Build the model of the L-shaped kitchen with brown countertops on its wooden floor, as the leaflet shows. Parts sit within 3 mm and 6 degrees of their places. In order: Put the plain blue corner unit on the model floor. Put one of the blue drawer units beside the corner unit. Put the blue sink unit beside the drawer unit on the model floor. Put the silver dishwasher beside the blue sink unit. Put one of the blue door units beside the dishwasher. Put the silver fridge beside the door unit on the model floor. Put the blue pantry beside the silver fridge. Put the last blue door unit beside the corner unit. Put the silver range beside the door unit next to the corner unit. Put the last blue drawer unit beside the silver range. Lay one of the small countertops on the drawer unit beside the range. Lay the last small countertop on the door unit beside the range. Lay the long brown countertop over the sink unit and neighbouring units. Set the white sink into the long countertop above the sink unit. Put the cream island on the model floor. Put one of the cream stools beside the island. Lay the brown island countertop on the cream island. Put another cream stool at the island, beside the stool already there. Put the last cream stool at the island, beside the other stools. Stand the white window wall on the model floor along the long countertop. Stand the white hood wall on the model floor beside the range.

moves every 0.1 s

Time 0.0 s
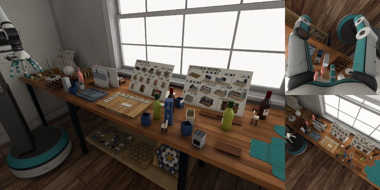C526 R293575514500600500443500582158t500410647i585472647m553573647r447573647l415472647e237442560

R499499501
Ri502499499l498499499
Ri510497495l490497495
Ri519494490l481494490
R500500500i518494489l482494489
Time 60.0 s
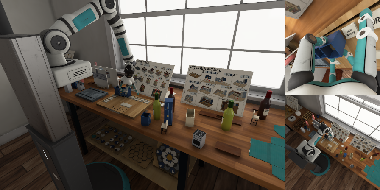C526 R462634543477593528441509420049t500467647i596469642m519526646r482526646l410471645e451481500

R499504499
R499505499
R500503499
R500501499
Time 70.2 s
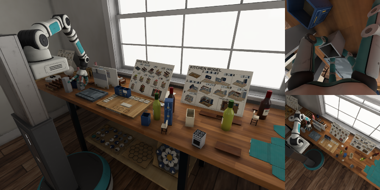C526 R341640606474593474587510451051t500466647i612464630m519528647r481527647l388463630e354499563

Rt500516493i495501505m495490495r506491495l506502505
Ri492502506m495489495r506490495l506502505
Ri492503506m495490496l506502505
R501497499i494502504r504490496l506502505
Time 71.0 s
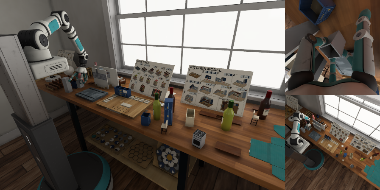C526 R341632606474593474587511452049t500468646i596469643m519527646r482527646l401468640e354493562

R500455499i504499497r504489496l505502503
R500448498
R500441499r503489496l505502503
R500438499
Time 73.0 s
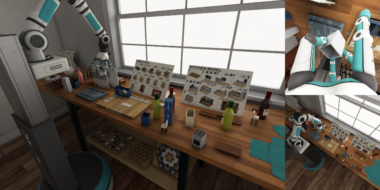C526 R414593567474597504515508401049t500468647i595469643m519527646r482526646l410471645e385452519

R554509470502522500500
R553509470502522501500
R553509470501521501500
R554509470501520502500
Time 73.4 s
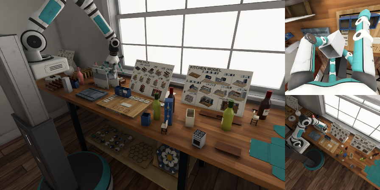C526 R437598554475596514483510402049t500468647i595469643m519527646r482526646l410471645e398456512

R554509470502519502500m498488496r501488496
R553509470502519502500
R553509470501518502500
R552510471501516503500
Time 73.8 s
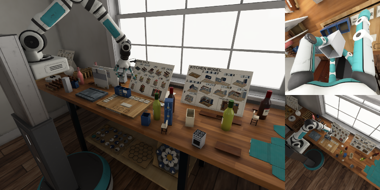C526 R460602542476594523456511411049t500467647i595469643m519527646r481526646l410471645e411464504

R545516474501514503500
R536524479501512502500
R523531487501508501500
R512535493501505500500
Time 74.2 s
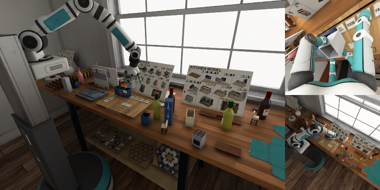C526 R474613534476593529443510419049t500467647i595469643m519527646r481526646l410471645e422477498

R503538497
R499539499
R499534500
R498526500
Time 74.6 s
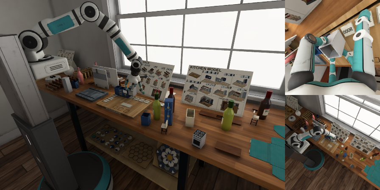C526 R475629534477593529442511419049t500467647i595469643m519527646r481526646l410471645e428489499

R498514500
R499505500
Rm499488496r500488496
hold
hold
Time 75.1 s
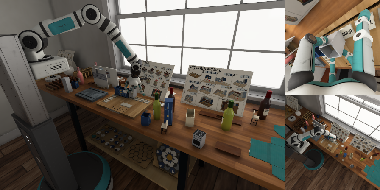C526 R475632534477593529442511420049t500467647i595469643m519526646r481525646l410471645e429492499

hold
hold
R498499500
R497499500
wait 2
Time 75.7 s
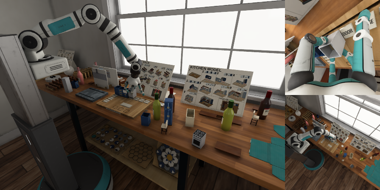C526 R474632534477593529442511420049t500467647i595469643m519526646r481525646l410471645e429492499

hold
R499499500m500488496
R497501501499500500500
R495502503
R495502503
R496502502500501500500
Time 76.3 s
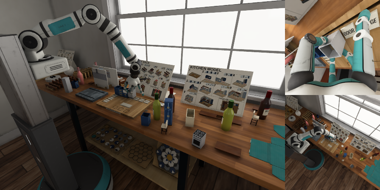C526 R473633535477593528442510419049t500467647i595469643m519526646r481525646l410471645e429492500

R496503501
R496504501499500500500
R497505501
R499505500
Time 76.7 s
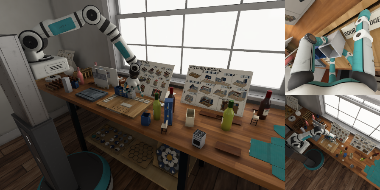C526 R472635535477593528441509420049t500467647i595469643m519526646r481525646l410471645e429494501

R499503499
R499501499
hold
hold
Rt500508497i502499499m500494498r500494498
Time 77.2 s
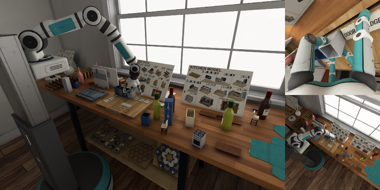C526 R472636535477593528441509420049t500467647i595469643m519526646r481525646l410471645e429495501

Rt500501500i501500500m500500501r500500501
Rt500499500m500501500r500501500
Rm501500500r499501500
Rt500500499m501500499
Rt500499500i502499499m502501500r498501500l499500499
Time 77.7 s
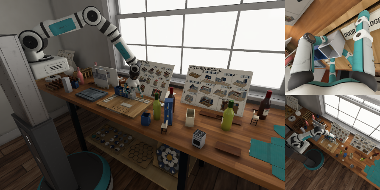C526 R472636535477593528441509420052t500464647i594470644m519528646r480527646l410471645e429495501

R499499500t500496500i504498497m504504500r497504500l496499498
Rt500495500
Rt500497500i506498496l492497496
Ri511497492l489496493
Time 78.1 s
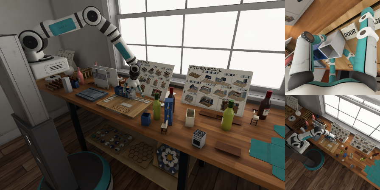C526 R472636535477593528441509420062t500460647i600468640m523531646r478531646l404469641e429495501

R499495500t500499500i510497493m501502500r498503500l487496492
R499487499i508497493l489496492
R500482498501499500500i507497494l491497493
R500480496501498499500i505498495
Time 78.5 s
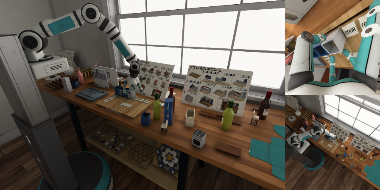C526 R472631535477593528442510419065t500459647i610464632m524533646r476533646l391464633e428491501

R500481493501497498500t500498500i503499497m502502500r499502500
R502482490501495497500l497499497
R503485485502492496500i501500499
R505486481503490495500i501500499m500501500
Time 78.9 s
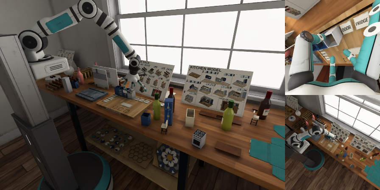C526 R474624530480594528450515415069t500457647i612464630m525535646r475535646l389464631e427485498

R506489474503487494500
R510490466504483491500l498499498
R512491457505477488500
R514490449506472485500
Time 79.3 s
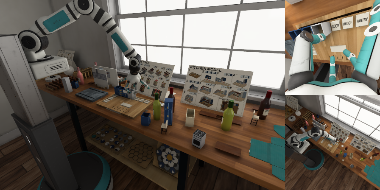C526 R479620514485594530480526406070t500457647i613464629m525535646r475535646l388463630e426481489

R515490446505468483500l499500499
R514490447504467482500
R514490448504466481500
R514491448503466481500
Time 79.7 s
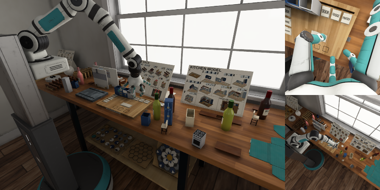C526 R485616491496595532534531411070t500457647i613464629m525535646r475535646l389464631e425477476

R514490448501466481500
R515490447500466481500l498499498
R515490445500467481500
R515491443499469482500
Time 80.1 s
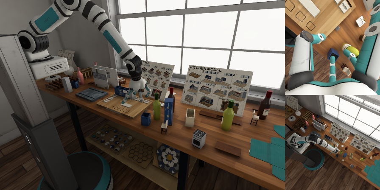C526 R493613468507594533579515440070t500457647i613464629m525535646r475535646l388463630e423476463

R514498448498474485500l499500499
R512510458498480488500
R508520472498486492500
R503524487499494496500
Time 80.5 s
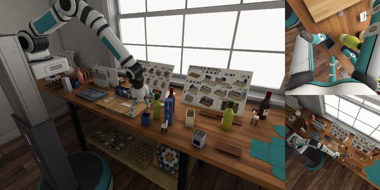C526 R497618452512593534593501463070t500457647i613464629m525535646r475535646l389464631e424483453

R500520497
R499510500
R499502500
hold
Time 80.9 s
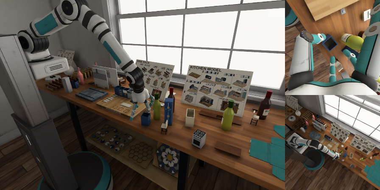C526 R497622451513593533593500463070t500457647i613464629m525535646r475535646l389464631e426487452

hold
hold
R503507500
R507515499
R507522499
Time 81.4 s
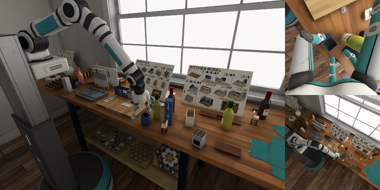C526 R499626451513593533593501463070t500457647i613464629m525535646r475535646l389464631e427490451

R505525499500500499500
R502525500
R500521500t500502500m500499500r501499500
R499516500t500506500m497496500r503496500
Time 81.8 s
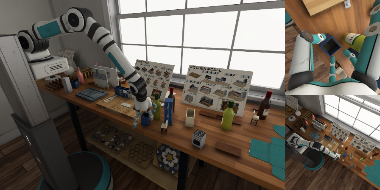C526 R501636451513593534593500463069t500458647i613464629m525535646r475535646l389464631e430500450

R498511500t500509500m495493500r505493500
R499505500t500510500m494491500r506491500
Rt500506500m494491500r506491500
Rm497496500r503496500
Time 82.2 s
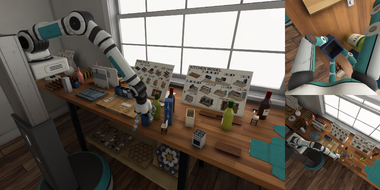C526 R501639451513593534593500463051t500467647i613464629m520527647r480527647l389464631e431502450

Rt500506497i499500501m499498498r501498498l499500499
Rt500512495i496501504m497495497r503494497l502501502
Rt500515493i494502505m495491495r505491495l505502504
Rt500514494i494502505r505490496l507502505
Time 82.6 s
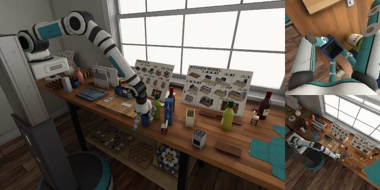C526 R501639451513593533593500463049t500468646i610464632m519528646r481527646l392465633e430502450

Ri494502505m495490496r505489496l506502505
R499498500i494502505l506502504
R499491500i494502504m496490497l506502504
R499483500i494502504l506502504
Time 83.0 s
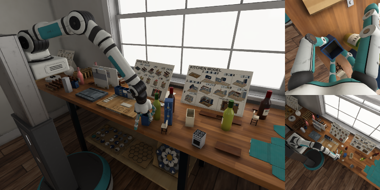C526 R501638451513593533593500463049t500468646i602467638m518527646r481527646l400468639e430501450

R499474501i494502504l507502504
R497469502i493502504
R492467507500502500500i493502504
R485470514500504500500m496489496r504489496l504501502
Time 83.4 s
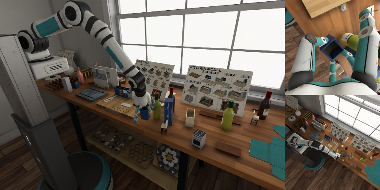C526 R499626452514593533592500462049t500468646i594469643m518527646r481527646l406470643e427490452

R476481524500507500500i496502502
R469493531500508501500
R465502536500509501500i497501501m497489496l502501501
R464506537501510500500
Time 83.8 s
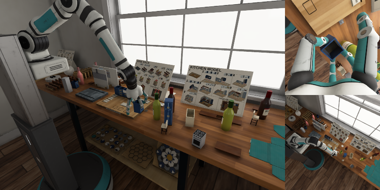C526 R488622465518593531587500451049t500468646i590471645m519527646r481527646l409470645e423478459

R466509533501509500500
R472511526500506500500
R481515517500503500500
R489517510500502500500
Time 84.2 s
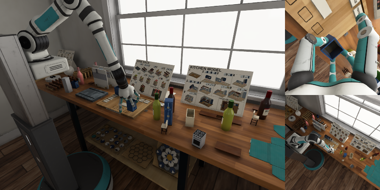C526 R476628476521593529582500443049t500468646i589471645m519527646r481527646l410471645e423476464

R494512504
R498505501
R499500500
Rt500513495r503488496l501500500
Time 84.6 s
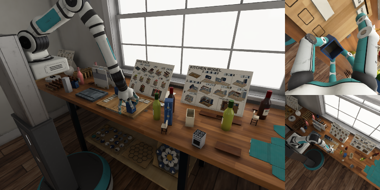C526 R475631477521593529581500442049t500468646i589471645m519527646r481527646l410471645e425478465

hold
hold
R499500500
R499502501
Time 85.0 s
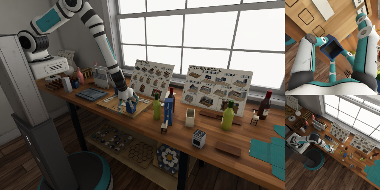C526 R475631477521593529582500442049t500468647i589471645m519527646r481526646l411471645e425478465

R499504501
R499505501501501500500
R499505501
R499505500m498489496r503489496
